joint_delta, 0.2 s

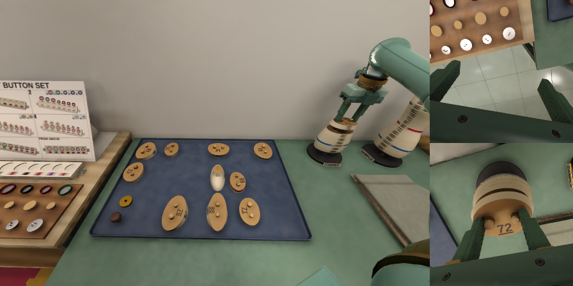R joints 104 74 -85 48 126 -120 -140, 441 -685 194, 1 0 -100, -43 -90 -1, 49. L joints 101 59 -71 88 146 -143 34, 517 386 262, 0 0 -100, -78 -62 0, 110. Torso joints 278. Base. Camera 168 -33 521, 69 -29 -66, -39 -92 0

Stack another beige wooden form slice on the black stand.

R477505500508494531487494 B500500500
